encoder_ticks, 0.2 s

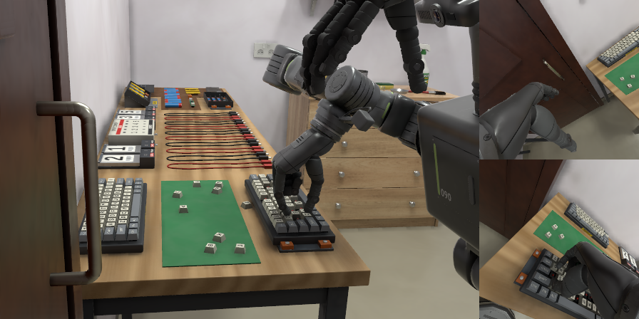R joints 125 20 -87 120 80 -95 101, 430 -4 54, -10 0 -99, 99 -3 -10, 11, tips 15 29 124, 15 66 125, 6 43 74, -10 40 66, -22 40 59. L joints 153 55 -83 92 97 -106 39, 462 299 320, 0 0 -100, -100 0 0, 96, tips 15 12 123, 21 -106 124, 4 -106 125, -13 -107 122, -28 -104 102. Torso joints 128. Base. Camera 678 793 387, -17 -94 -29, -99 16 4
3468,2281,1053,3414,2964,968,3195,11,15,29,124,15,66,125,6,43,74,-10,40,66,-22,40,59,3785,2672,1108,3098,3155,841,2490,96,15,12,123,21,-106,124,4,-106,125,-13,-107,122,-28,-104,102,128,0,0,2048

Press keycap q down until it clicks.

3456,2279,1032,3424,2944,982,3208,12,15,28,124,15,66,125,6,44,74,-10,40,66,-21,40,60,3785,2672,1108,3097,3155,841,2490,96,15,12,123,21,-106,124,4,-106,125,-13,-107,122,-28,-104,102,128,0,0,2048
